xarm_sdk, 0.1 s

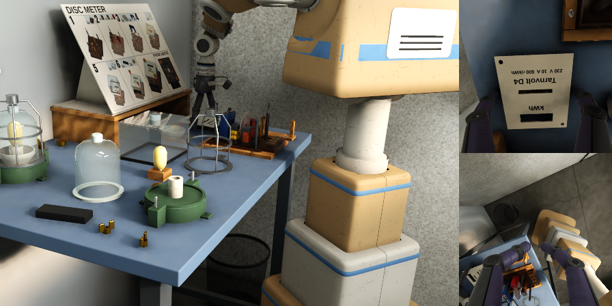R 302 -177 230, 0 0 -100, -96 -27 0, 15, tips 0 -16 146, 0 15 147. L 504 195 17, -1 0 -100, -65 76 0, 126, tips 0 72 146, 0 -72 147. Base. Camera -868 858 413, 83 -46 -31, -47 -88 5
right.set_servo_cartesian([302.3, -176.5, 230.4, -179.8, 0.0, -74.4])
right.set_gripper_position(101)
right.move_thumb(0.0, -16.0, 145.9)
right.move_index(0.0, 15.5, 146.7)
left.set_servo_cartesian([504.3, 195.3, 17.0, 179.7, -0.2, -139.8])
left.set_gripper_position(850)
left.move_thumb(0.0, 72.4, 146.2)
left.move_index(0.0, -72.2, 146.8)
base.move(0.0, 0.0, 0.0)

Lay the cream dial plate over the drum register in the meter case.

right.set_servo_cartesian([302.3, -176.3, 230.5, -179.9, -0.1, -74.4])
right.set_gripper_position(100)
right.move_thumb(0.0, -16.8, 145.9)
right.move_index(0.0, 15.3, 146.7)
left.set_servo_cartesian([504.4, 195.1, 17.2, 179.8, -0.2, -139.8])
left.set_gripper_position(805)
left.move_thumb(0.0, 66.4, 146.2)
left.move_index(0.0, -66.2, 146.8)
base.move(0.1, -0.1, 0.0)
